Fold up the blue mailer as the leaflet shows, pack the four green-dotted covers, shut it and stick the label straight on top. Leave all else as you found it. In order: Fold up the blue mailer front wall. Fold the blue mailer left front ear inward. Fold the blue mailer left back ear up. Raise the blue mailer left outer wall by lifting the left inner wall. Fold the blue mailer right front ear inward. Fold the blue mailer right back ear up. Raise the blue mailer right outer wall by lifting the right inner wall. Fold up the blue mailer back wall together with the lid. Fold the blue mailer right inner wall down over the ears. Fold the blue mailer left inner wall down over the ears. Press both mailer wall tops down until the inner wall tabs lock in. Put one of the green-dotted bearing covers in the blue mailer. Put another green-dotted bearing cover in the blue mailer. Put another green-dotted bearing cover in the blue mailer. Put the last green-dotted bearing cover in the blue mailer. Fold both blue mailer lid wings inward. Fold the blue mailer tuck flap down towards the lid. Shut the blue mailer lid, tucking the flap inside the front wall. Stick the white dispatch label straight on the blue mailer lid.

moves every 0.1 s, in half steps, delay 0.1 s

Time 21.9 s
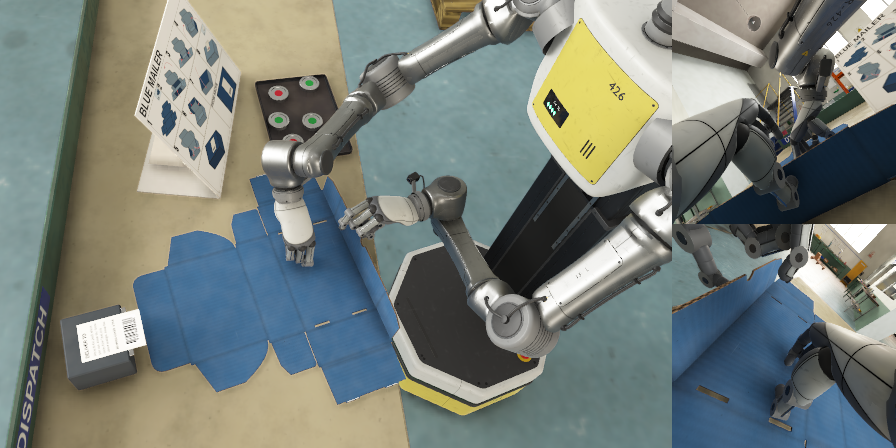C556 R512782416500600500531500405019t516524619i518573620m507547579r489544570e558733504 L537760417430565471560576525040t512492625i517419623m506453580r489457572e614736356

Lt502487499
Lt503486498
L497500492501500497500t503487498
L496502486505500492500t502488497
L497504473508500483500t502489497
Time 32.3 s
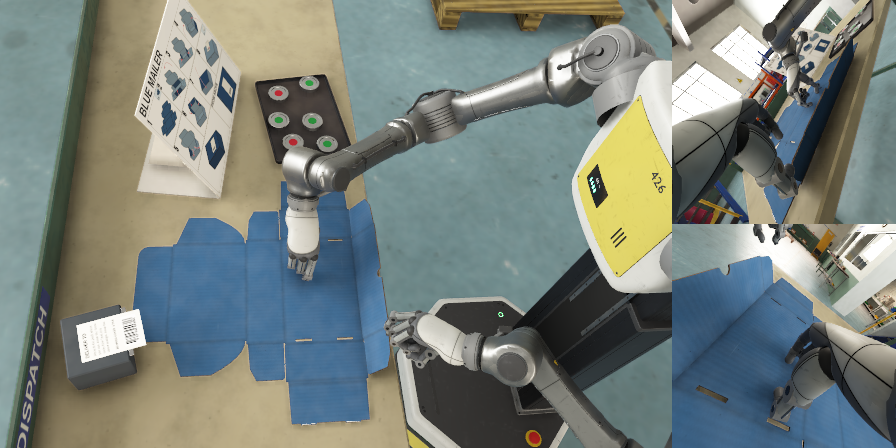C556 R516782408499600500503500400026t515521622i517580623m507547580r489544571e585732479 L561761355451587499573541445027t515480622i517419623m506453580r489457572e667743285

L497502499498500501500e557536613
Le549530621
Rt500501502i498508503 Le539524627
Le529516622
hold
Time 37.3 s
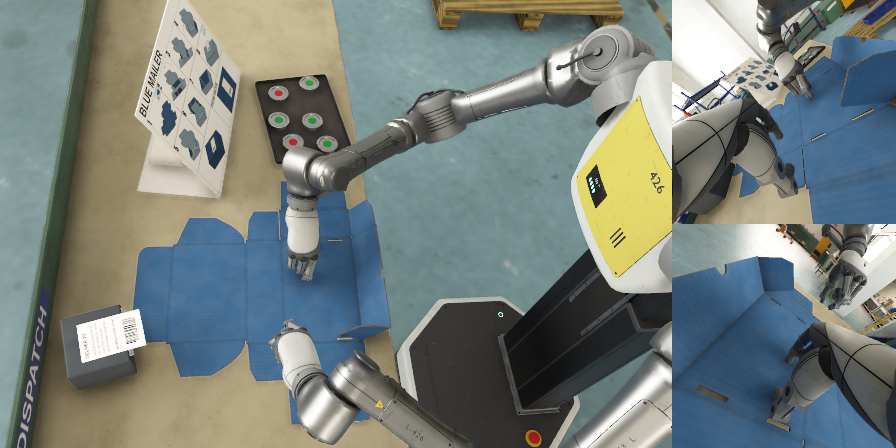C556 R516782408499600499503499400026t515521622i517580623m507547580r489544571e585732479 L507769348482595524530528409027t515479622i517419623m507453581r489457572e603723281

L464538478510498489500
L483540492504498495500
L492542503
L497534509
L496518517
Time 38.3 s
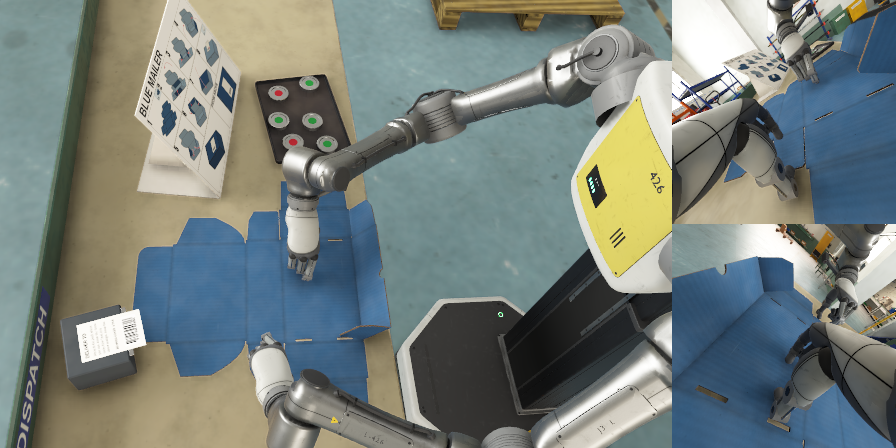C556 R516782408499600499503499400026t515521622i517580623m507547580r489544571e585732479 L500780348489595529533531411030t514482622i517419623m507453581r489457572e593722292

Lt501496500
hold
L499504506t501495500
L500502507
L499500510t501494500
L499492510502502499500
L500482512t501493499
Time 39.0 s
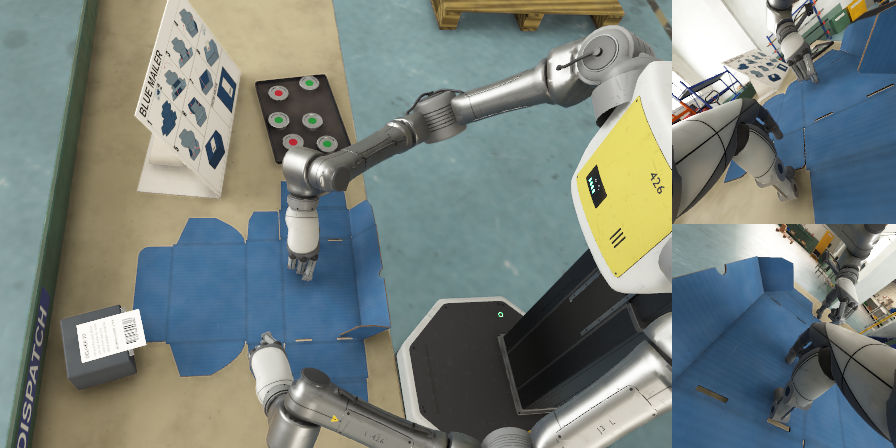C556 R516782408499600499503499400026t515521622i517580623m507547580r489544571e585732479 L500779348489595528533531411031t514483623i517419623m507453581r489457572e593722292

L500472514t502491499
Ri496514505 L499466520t502490498
L497460525t502488498
Ri496514504 L498462530
L498470534504500500500t503486498
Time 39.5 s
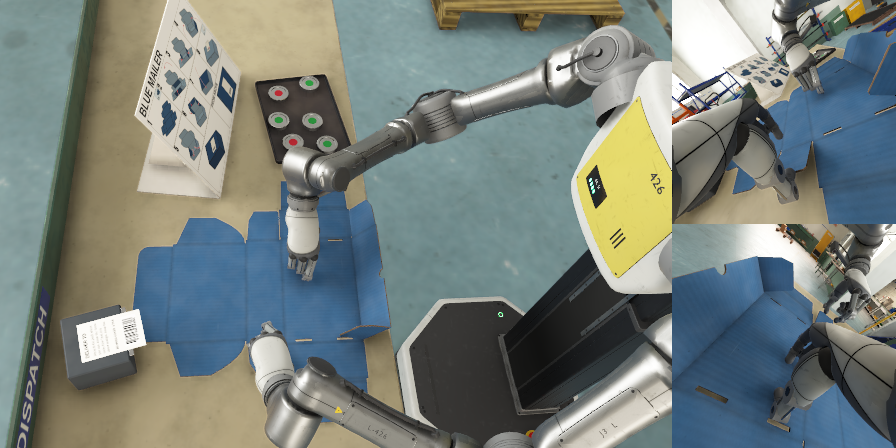C556 R516782408499600499503499400026t515521622i517580623m507547580r489544571e585732479 L500771351489595528532530410032t514485622i517419623m507453581r489457572e593720290

L497482540511500502500t503485498
Ri496515504 L497494547518500505500
L498502552520498506500t502486500
L496508553518500505500
L496512553506500501500t500502503
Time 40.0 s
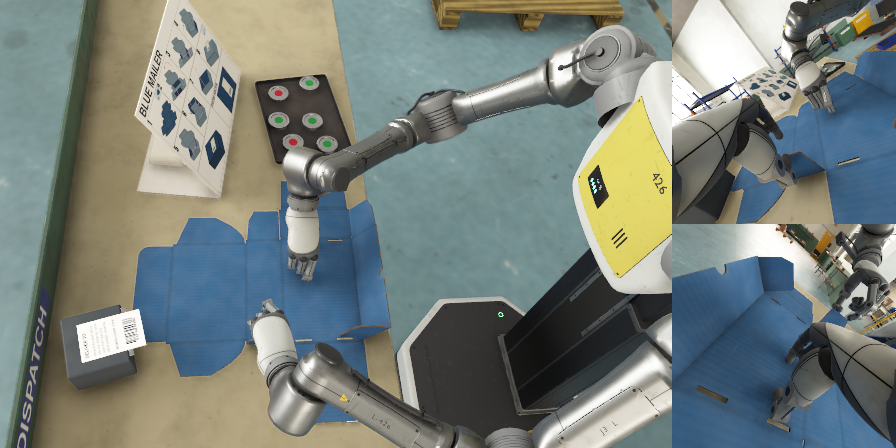C556 R516782408499600499503499400026t515521622i517580623m507547580r489544571e585732479 L499763360485591538531541414012t518464617i517419623m507453581r489457572e593721291

L493510555491500497500t498511506
L491506560478500492500t498509504
L492518565471498488500t499508503
L492530562469498489500t499507501
Ri496513504 L493538552474500493500t499505500
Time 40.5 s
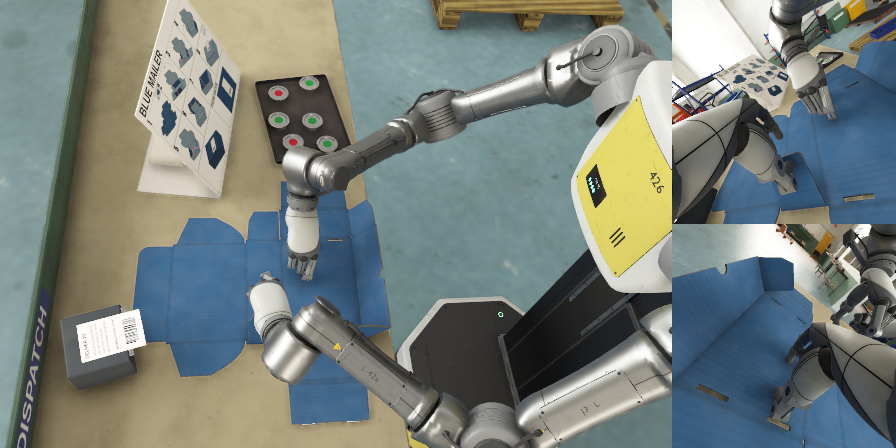C556 R516782408499600499503499400026t515522621i517581623m507547580r489544571e585732479 L498768376492597523534525409025t515477623i517419623m507453581r489457572e586720301

L494542539482500495500
Rt500500502 L495546529
L498528518t500500499
L499498503
Rt500500502 L500470486504500502500t500499499
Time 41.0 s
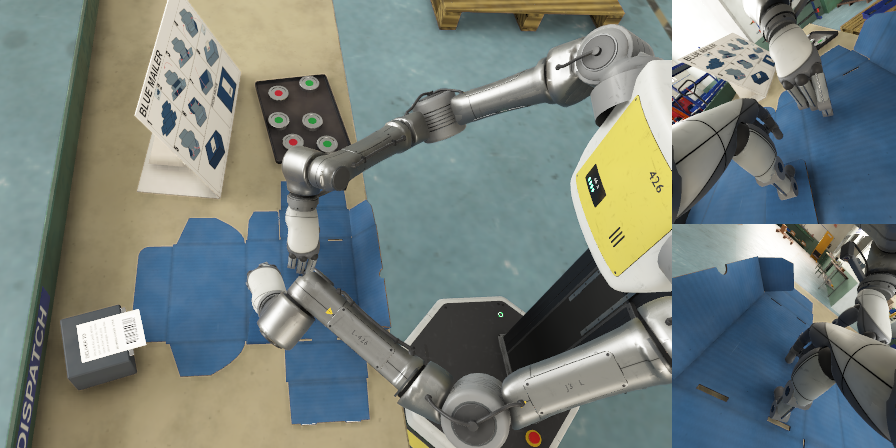C556 R516782408499600499503499400026t515522621i517581623m507547580r489544571e585732479 L497776384495599513534514407029t514481623i517419623m507453581r489457572e581719312

Rt500499502 L502456470509500503500e508492457
Ri496512505 L502454456518500505500
L505458445527500509500t500499500
L506470439530500509500
L504482440527500509500
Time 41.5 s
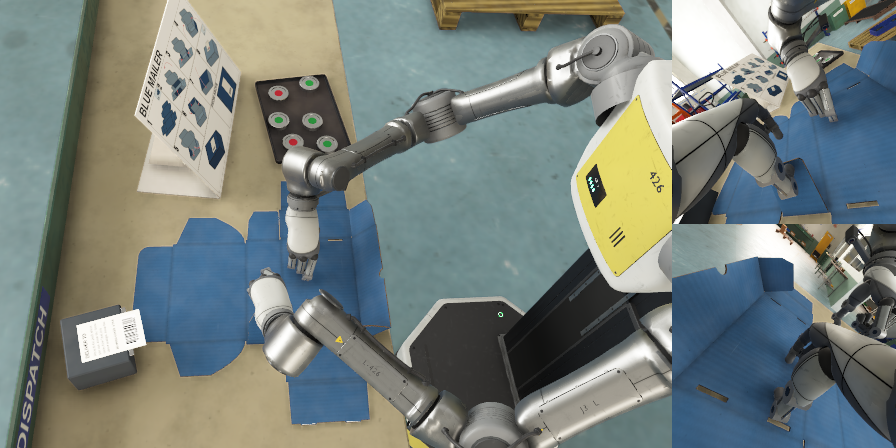C556 R516782408499600498503498400026t515521621i517580623m507547580r489544571e585732479 L498765374489596527533529410028t515480622i517419623m507453581r489457572e586719300

L506490439518500505500
L513496435504498500500
L524502427495494496500
L537506414487488494500
Ri496513504 L550514408487486494500
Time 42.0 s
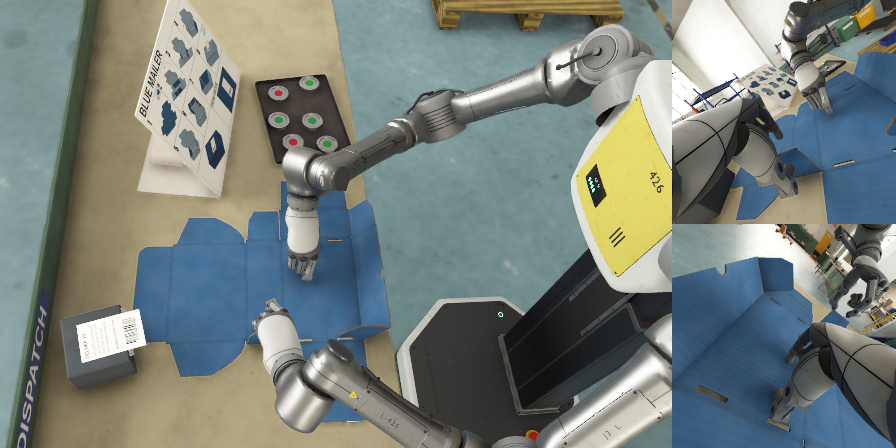C556 R516782408499600498503498400026t515521621i517580623m507547580r489544571e585732479 L503763356486593533535536414027t515479622i517419623m507453581r489457572e595721288

L561522413493484497500
L566530417499484498500
L568532421501484497500
L564530426501484497500
Rt500501502 L556528435500486500500
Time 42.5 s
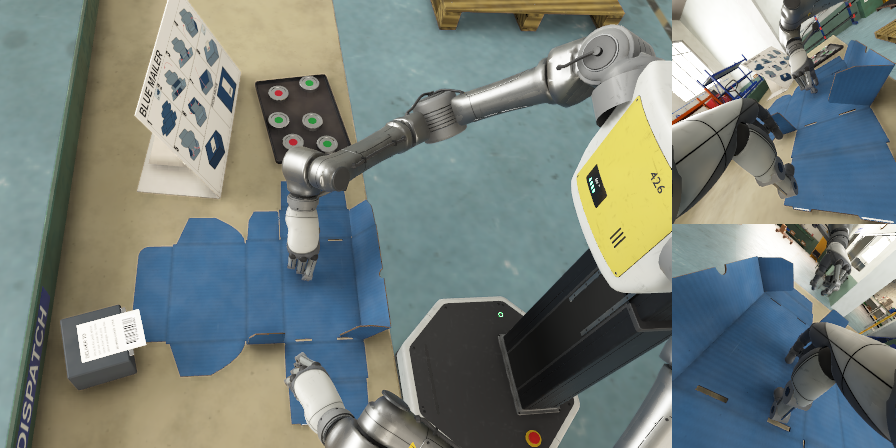C556 R516782408499600499503499400026t515521621i517580623m507547580r489544571e585732479 L520769333484595527549531419027t515479622i517419623m507453581r489457572e617723271

L541528452500490500500
L523532476499494498500
L507536493
Ri496514504 L500538504
L499532513
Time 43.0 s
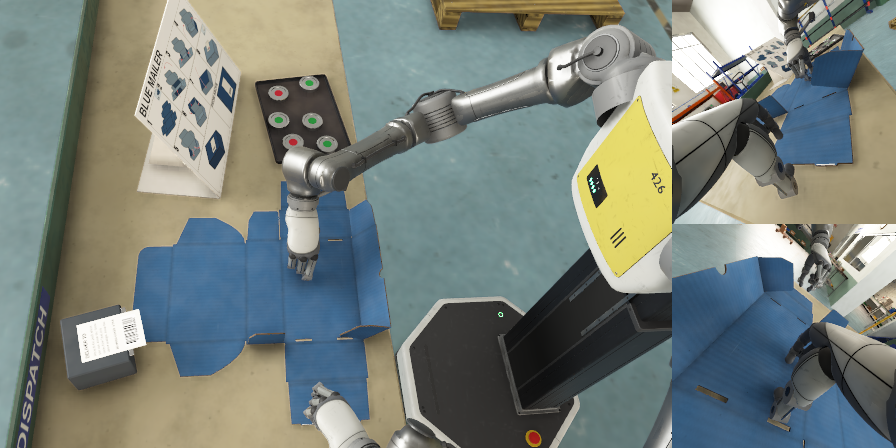C556 R516782408499600499503499400026t515521621i517580623m507547580r489544571e585732479 L528777324482595525555531422027t515479622i517419623m507453581r489457572e630725266

L498518518
L496506519500500500500
L498502518
L497502514
hold
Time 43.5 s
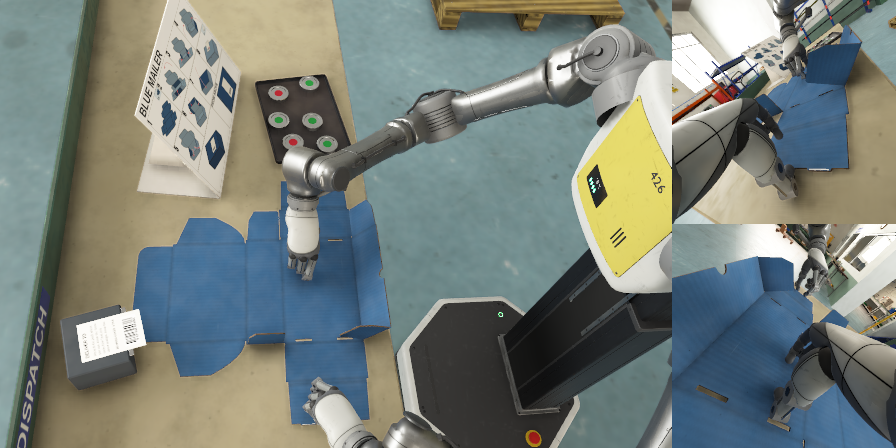C556 R516782408499600499503499400026t515521621i517580623m507547580r489544571e585732479 L527780328482595525554531422029t514481622i517419623m507453581r489457572e630727269

hold
Lt501496500
hold
Rt500501502 Lt501495500
L497502507
L497502509t501494500
L496502512
L497496514t501493500
Ri496513505 L496488517t502491500
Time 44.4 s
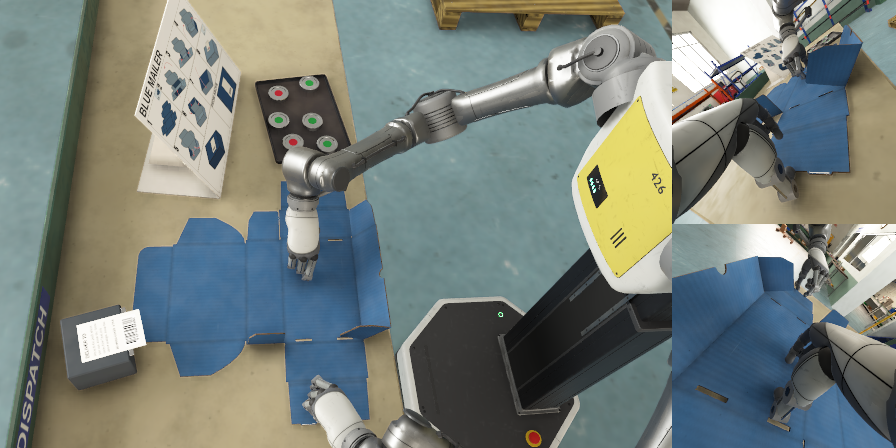C556 R516782408499600499503499400026t515521621i517580623m507547580r489544571e585732479 L527780329482595524554530422031t514483623i517419623m507453581r489457572e629727269

L496478517
Rt500502502 L499468520t502488498
L497462525t503486498
L496458531t503484497
L497462535t503482497
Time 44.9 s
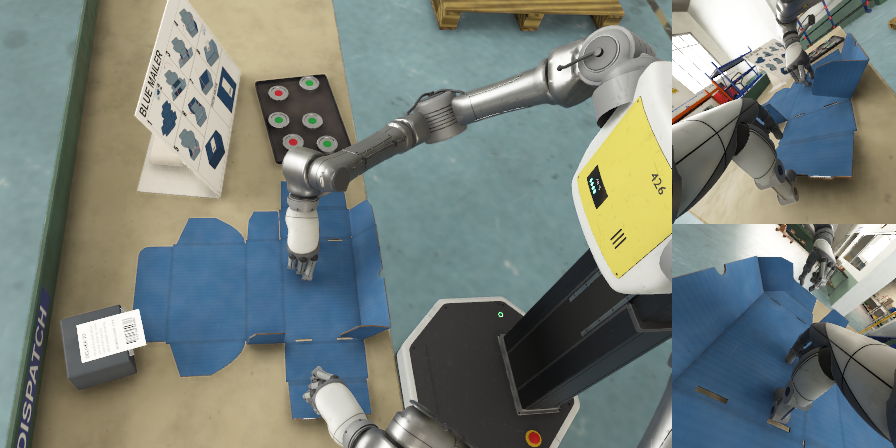C556 R516782408499600499502499400027t515520621i517580623m507547580r489544571e585732479 L527772331482595524554530422034t514487623i517419623m507453581r489457572e628726268

Rt500503502i496514505 L497470535t503482497
L496484531t503483498
Ri496514504 Lt503485499
Ri496514504 L495506510
Ri496514504 Lt501496501
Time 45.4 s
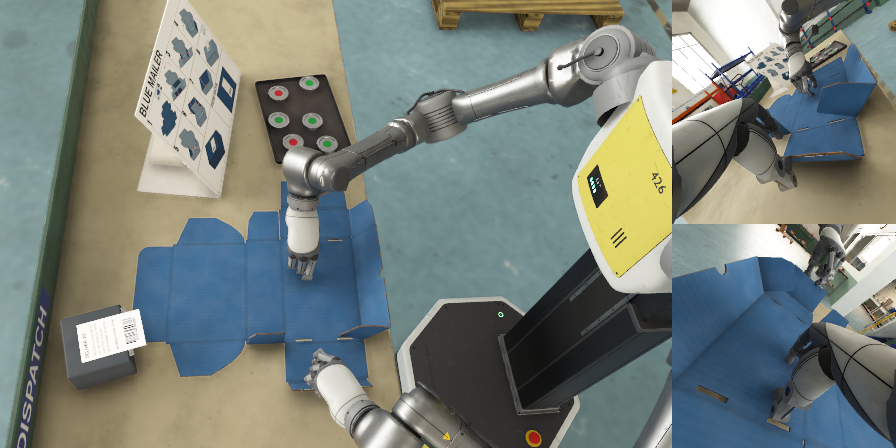C556 R516782408499600499503499400026t515521622i517580623m507547580r489544571e585732479 L527766336482595525554530422017t517469620i517419623m507453581r489457572e626726268

Lt500501501
Lt500503501
Lt499505501
Lt499505501
Rt500501502 Lt499505500
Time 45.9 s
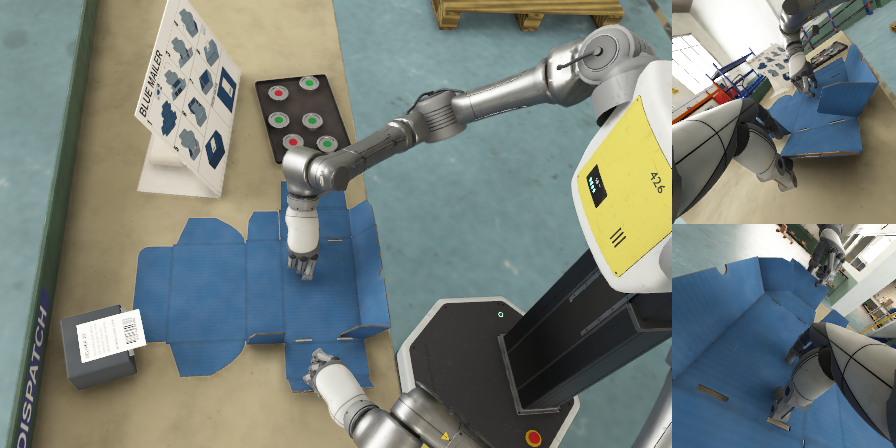C556 R516782408499600499503499400026t515522622i517581623m507547580r489544571e585732479 L526766337482595525554531422021t516473622i517419623m507453581r489457572e627726269

Lt499504500
Lt500504500
hold
Lt500502500
Lt500500499i500501500
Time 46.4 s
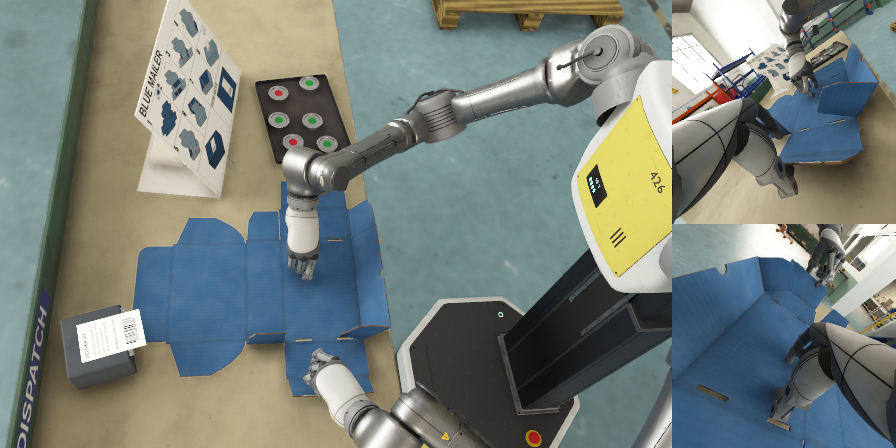C556 R516782408499600499503499400026t515521622i517581623m507547580r489544571e585732479 L526766337482595525554531422028t515480622i517419623m507453581r489457572e627726269

L500500504498506497500t500499500i500505500
Rt500500502 L501500509495512496500t500499500
L499498510492514495500t500500501i501505500
Ri496513505 L502500511491514494500i501505500
L501498509491514494500t500501500i501505500
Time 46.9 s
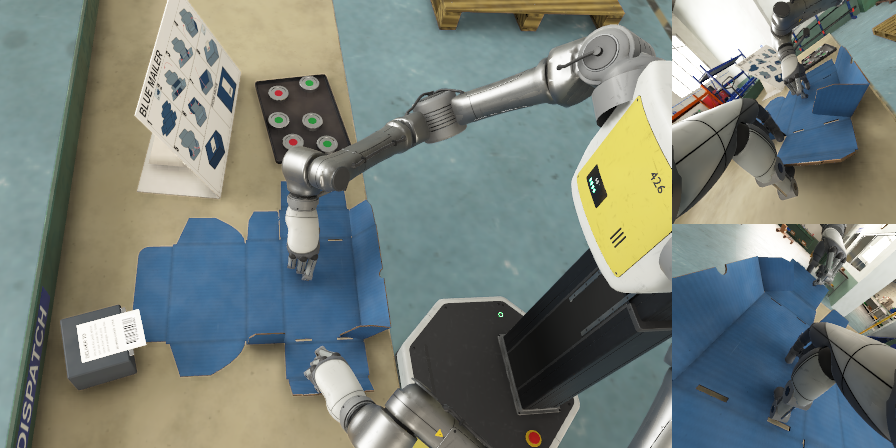C556 R516782408499600499503499400026t515521621i517581623m507547580r489544571e585732479 L527766338486596523548526417026t514481623i517425623m507453581r489457572e623724268

L501500509492516495500i500505500
L501500509491516497500i500505500
L501500509490514495500i500505500
L501502509490514495500i500505500
Ri496513504 L499502510490514495500i500505500
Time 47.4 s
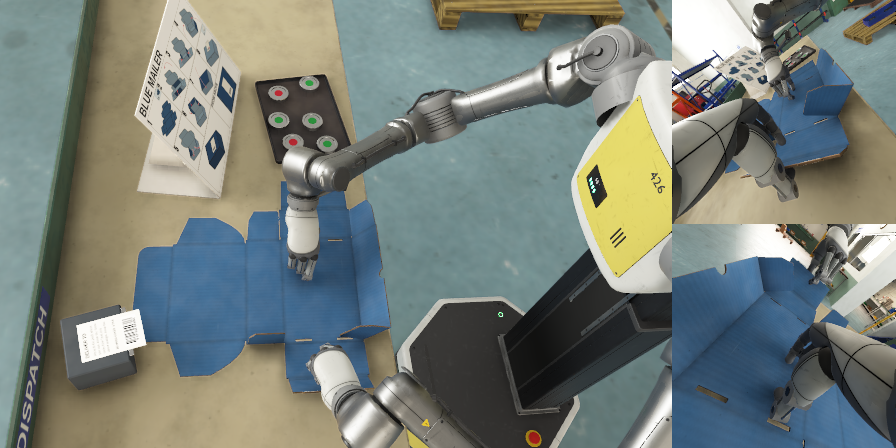C556 R516782408499600499503499400026t515521621i517580623m507547580r489544571e585732479 L528766340493599516537517409024t514483623i518433624m507453581r489457572e616720268

L498500508490514495500i500505500
Ri496514504 L498500508488514496500i500505500
L500500507488514496500i500505500
L500502507488514496500i500505500
L498502501491510497500i501505500
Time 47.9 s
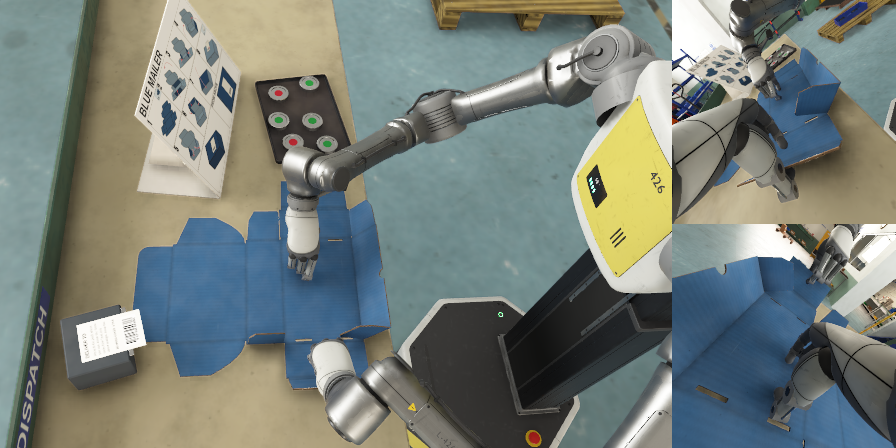C556 R516782408499600499503499400026t515521621i517580623m507547580r489544571e585732479 L529766341498600506525506403021t514483622i519440624m507453581r489457572e608716270

L498502494493504497500t501492499i501504497m500500499r500500499
L499500491494500499500t501483497i502511493m500500497r500500497
L499502491t502476494i504517488m500500496r500500497
L498508497494500499500t502477493i504516488m500500496r500500497
L499516506492500498500t501481494i503512492m500500497r500500497
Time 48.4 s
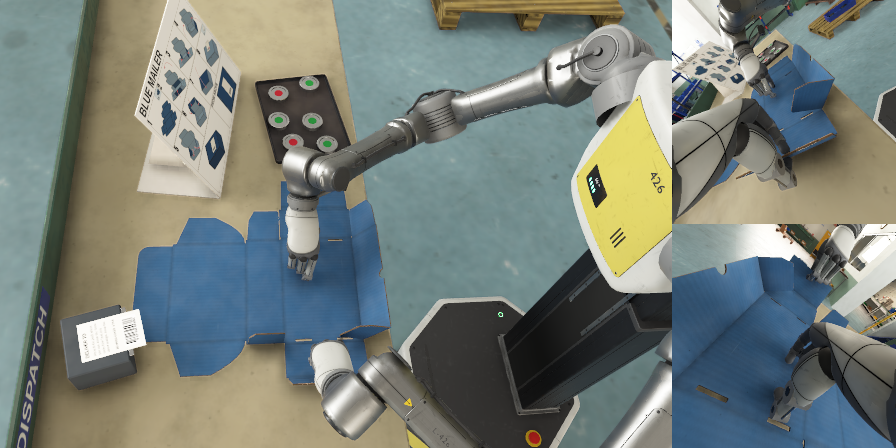C556 R516782408499600499503499400026t515521621i517580623m507547580r489544571e585732479 L529767339500600500522500403001t517470620i522453617m507453577r489456569e606714270

L496524517486500497500t502477493i504516490m500500497r500500497
L496532524482500495500t502477493m500500497r500500497
L496526524485500495500t502477492i504516489m500500497r500499497
L498518516489500498500t502476492m500500497r500499497
L499508503492500498500t502477492m500500497r500499497
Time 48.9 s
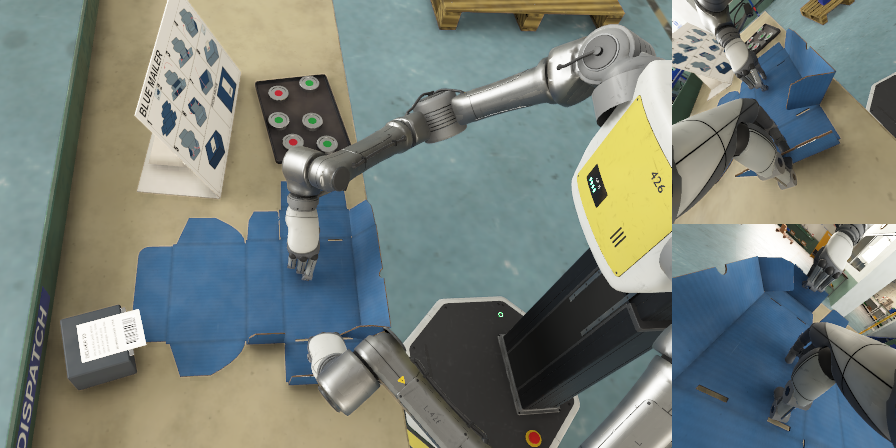C556 R516782408499600499503499400026t515521621i517581623m507547580r489544571e585732479 L529771343502599489522488403000t517469620i522454618m507453572r489456564e601715275

L498492494493500497500t502477493m500500497
L498476494491500497500t502477492m500499497r500499498
L498458501486500497500t502477492i504517487
L498452518483500496500t502477491r500498499
L496450534481500496500t502477491i504517486
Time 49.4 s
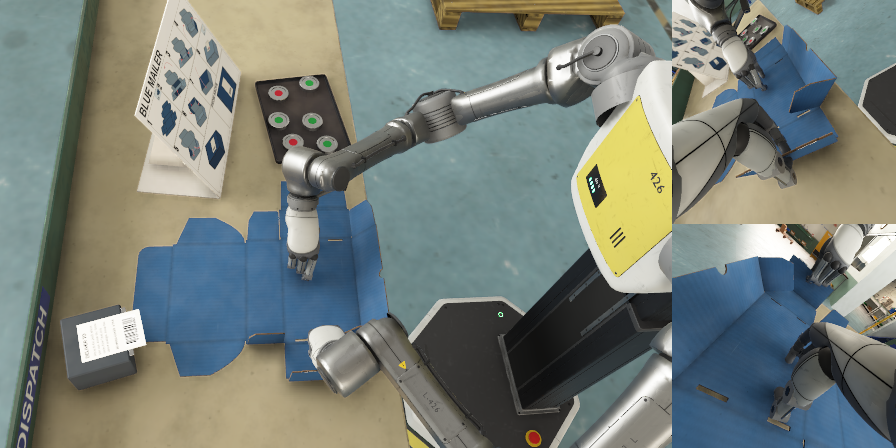C556 R516782408499600499503499400026t515521621i517581623m507547580r489544571e585732479 L529765344504598479522479405000t517469622i521453620m507452568r489454561e597712275

Ri496513505 L493456548477500494500t502477491
L494462556475500495500t502477491
L492470562475500495500t502478491
L493480566475500495500t501478491i504518484
L492488572475500495500t501479491
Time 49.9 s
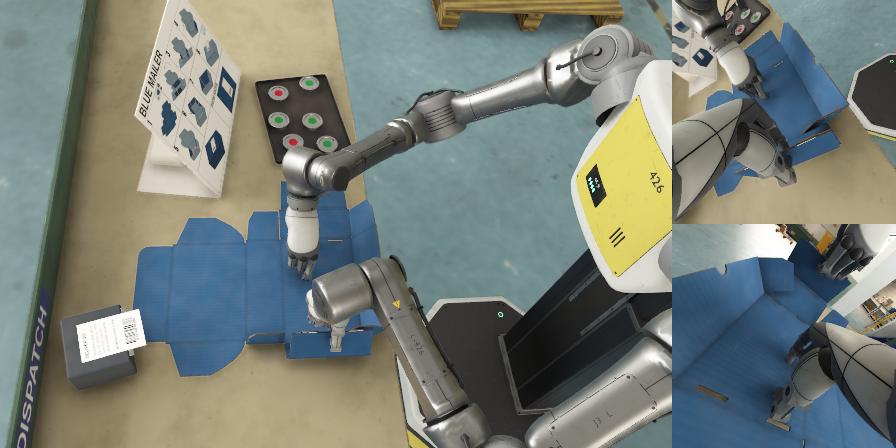C556 R516782408499600499503499400026t515521621i517580623m507547580r489544571e585732479 L528755357509591460520459411000t517467622i521453620m507452568r489453560e583706287

Rt500500502 L492498572477500494500t501479491
L493504559481500496500t501479492
L494506542486500497500t501479492
L498506523t501479492
Lt501479492
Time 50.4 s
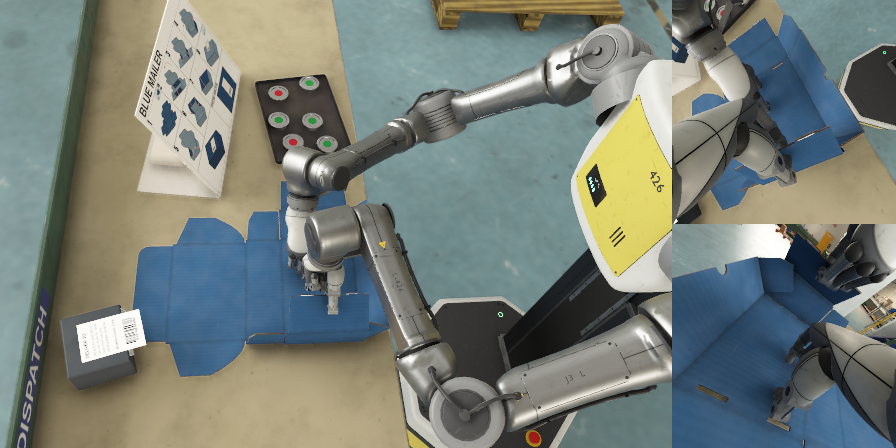C556 R516782408499600498503498400026t515521621i517581623m507547580r489544571e585732479 L526754371513582444519443420000t517467621i521453620m507452568r489453560e571702307

Lt501479492
L499504498t501479493
L498506497t501483494i504515487
L499504487506500501500t500494498i501506495
L500504471513500501500t500501500i500500501
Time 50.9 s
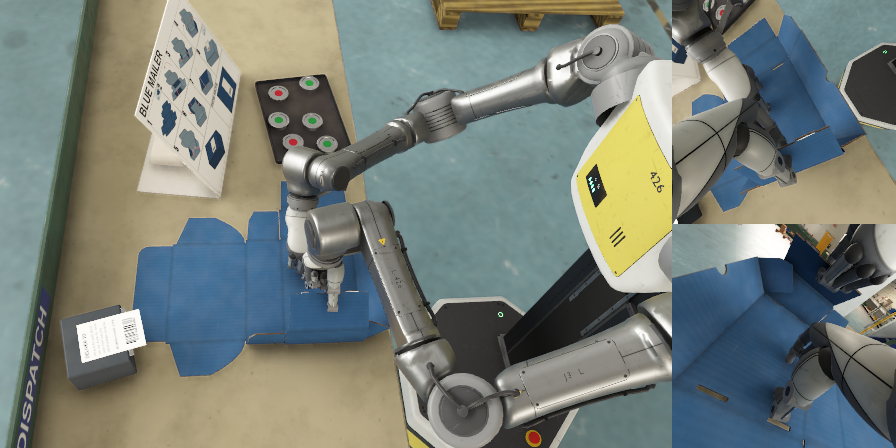C556 R516782408499600498503498400026t515521621i517581623m507547580r489544571e585732479 L526754372512582444519443420000t517467621i521453620m507452568r489453560e571702308

L499502451521502503500i500499501
L499502432528502506500
L500500426530500507500t500500499i500499500
L499500429529500505500t500502500i500497501
L498492442527500504500t499507500i499490501m500501503r500501503
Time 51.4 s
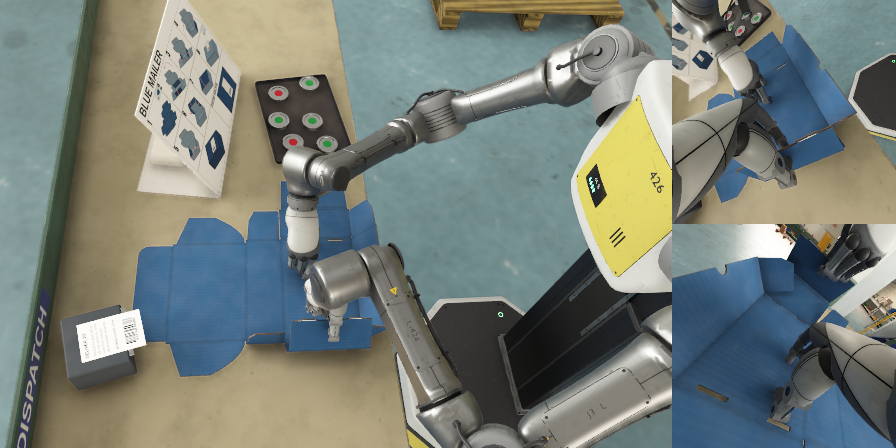C556 R516782408499600498503498400026t515521621i517580623m507547580r489544571e585732479 L527754358508592463520462410002t516469621i521452621m507452568r489453560e580706291

R503534501i496513504 L498482461522502505500t498510501i497483502m500501507r500501505
R503520501 L500462471522502505500t498511503i497479502m500502508r500501506
R503502501 L500446478524502504500t498511506i497480501m499500507r500501506
R503468501t500499501 L500448488521502503500t498510506i498485500m499500505r500502505
R503428501 L501462502518502502500t499505503r500502504
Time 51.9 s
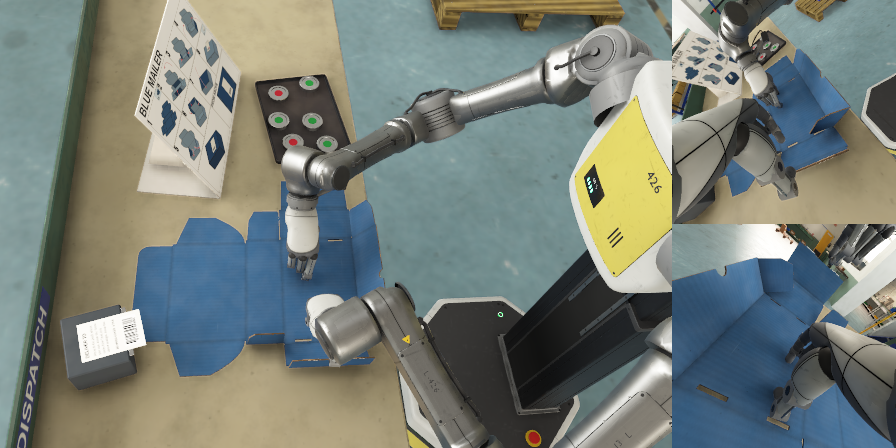C556 R516781408500600499502499400029t515521623i515587626m507547580r489544571e585732479 L526745350502599484520484403029t514484626i518425623m507453577r489455568e591705276

R503400501i500495498 L498480527513502501500t500501500m500500502
R507398503t500500499i502489497 L495494551511502502500t501498499
R510422508498504501500i502490497 L487506568511504502500t501497498
R515450512498508504500i501494498 L484518575511504502500t501497498
R523476516495512508500 L483534570508504502500t501498497
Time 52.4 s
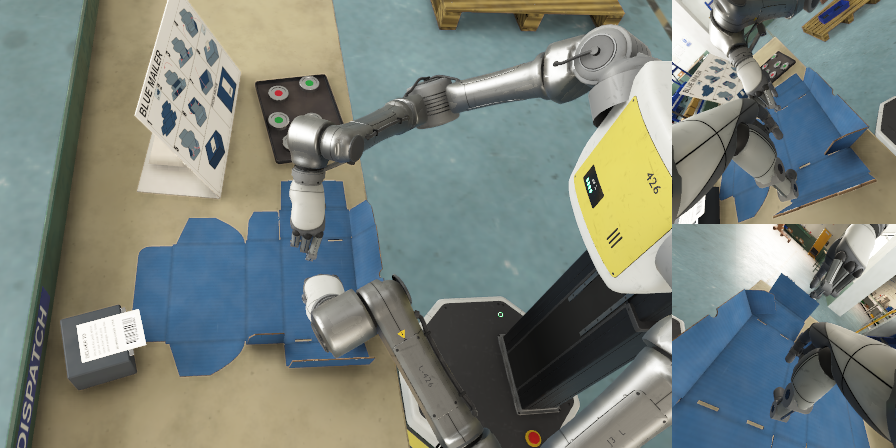C556 R517758409498600499500499400027t515521622i516582624m507547580r489544571e582727485 L523743361501600496517496402032t513485626i517420623m507453580r489457571e589707279

R531490523492518510500e552530526 L486550556506502501500t501498497
R542502532491524513500e576540529 L488568544504502502500t501498497
R550508537491526515500e595544534 L488586536t501498498
R553510537489528516500 L489594531t501497499
R553510537488530518500 L490596525500502500500
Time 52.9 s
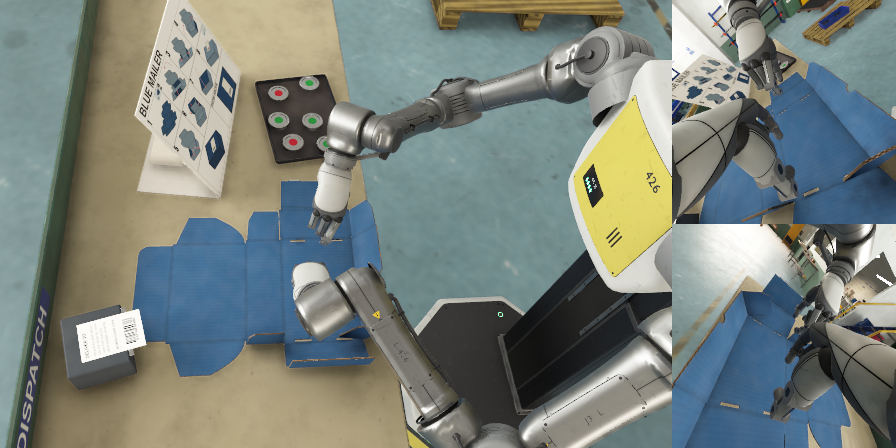C556 R526757417486599493481491402027t515521622i517581623m507547580r489544571e599735493 L519760375500600500515500401029t514481622i517420623m507453580r489457571e586714292

R554510536489530519500 L495586515
R554510536490530518500 L499574506
R554512536489530516500 L502556499
R553512537489530516500 L503540498
R554512536490530518500e635528463 L501530497
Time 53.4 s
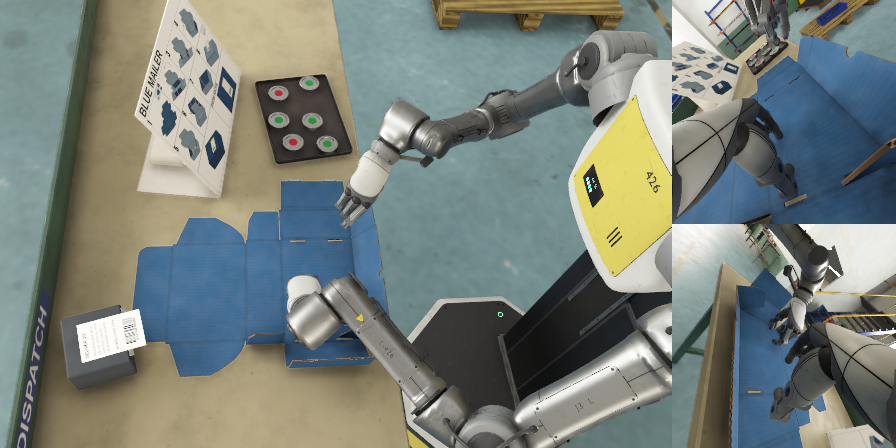C556 R539759427468594489457475413027t515521622i517581623m507547580r489544571e632744497 L517780378501600500514500401027t515479622i517420623m507453580r489457571e588721301

R553510535490532518500 L502526499
R551512534490530518500 L502526496t500501501
R545512533490528518500 L502532496t500496501i500503501m500500499r500500499
R533512526494522513500 L502532496t500492501i500508500m500500497r500500497
R520508516495516508500 Lt501486500i502512499m500500496
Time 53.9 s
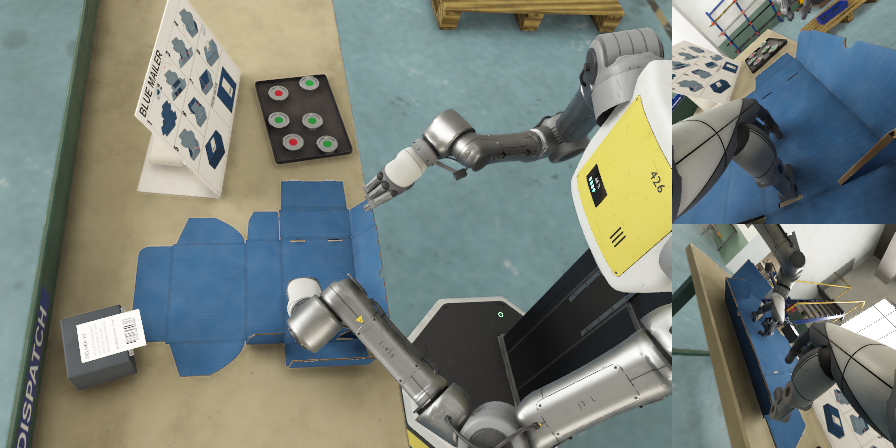C556 R552761437450586491441459430027t515521622i517581623m507547580r489544571e667748485 L517782378500600501514501401028t515481620i517421621m507453579r489457570e588722302

R507504507 Lt501486500r500500497
Lt500489501i500505501m500500497r500500497
Lt500494502i499497502m500500497r500500497
Lt500497502i499494503m500500497r500500497
Lt499499502i498492503m500500497r500499497
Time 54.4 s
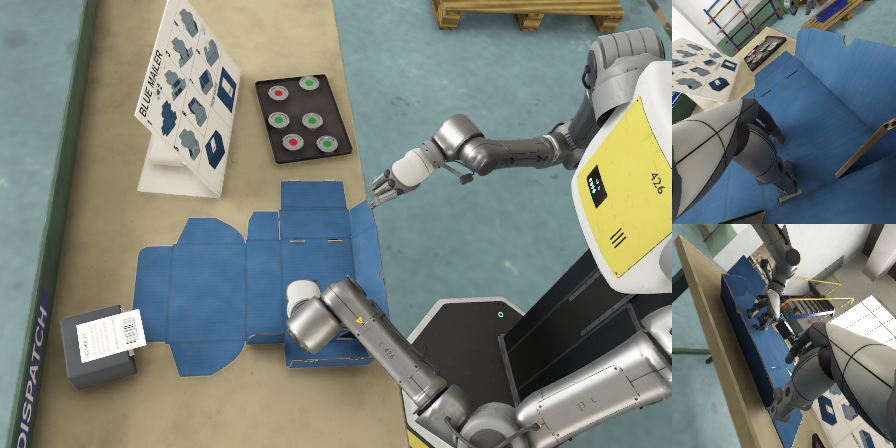C556 R554762438448585493439457434027t515521622i517581623m507547580r489544571e675748481 L517782377500600499515499401018t516476619i519431620m507453574r489456565e588722302

Lm500500497
R496502500 L503528505503500501500t499500503i498491504m500499499r500499500
Lt499501503i498491504m500500502r500500502
R496502500 L504528502i498491504m500500504r500500503
Lm500500504r500500503
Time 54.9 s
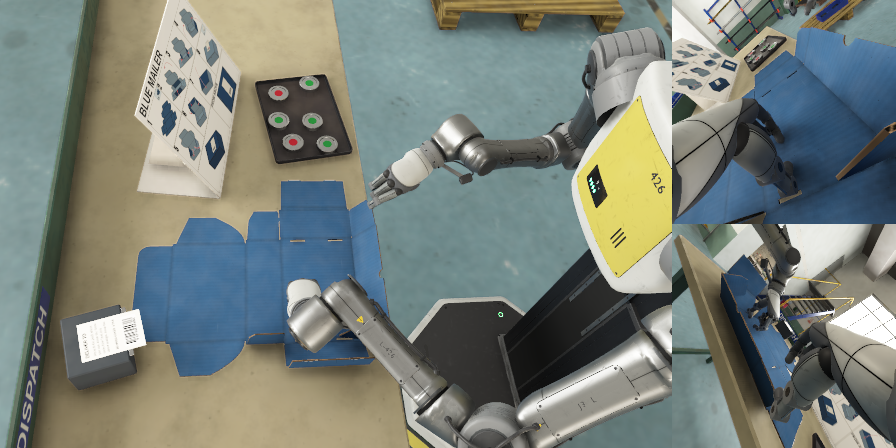C556 R554762438448585493439457434027t515521622i517581623m507547580r489544571e675748481 L517782378499600499515499401020t515477619i518430620m507453572r489456564e588722302

Lt499501502i498491503m500500503r500500503
Lm500500502
R496504500 Lm500500502r500501502
R488518500 Li498491504m500500502
R478534500501500502500 Lr500500502
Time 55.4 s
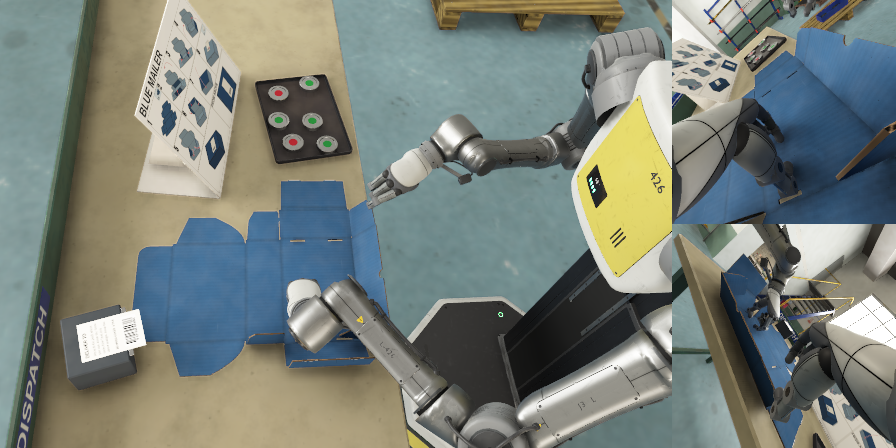C556 R553762438448585493439457434027t515521622i517581623m507547580r489544571e675748481 L517782378499600499515499401021t515477619i518428620m507453577r489456568e588722302

R467552500499500503500 Lm500500501r500500501
R460564497499500503500
R461564499499500503500 Lm500500501
R464550499
R468524499501498502500
